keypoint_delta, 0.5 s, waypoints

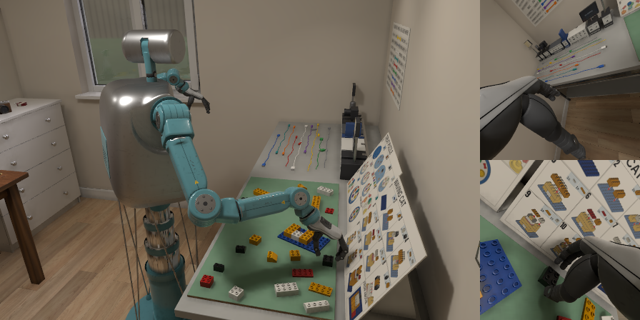R 255 734 958, 0 100 0, 95 0 -32, 46, tips 15 17 125, 24 77 125, 6 77 125. L -238 505 1859, 0 100 0, -90 0 -43, 96, tips 15 12 123, 21 -106 124, 4 -106 125. Base. Camera 781, -1 39 92, 100 3 0

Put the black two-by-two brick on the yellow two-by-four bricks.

R500515500516500494486500505t500509500i500491500m500491500 B500500500
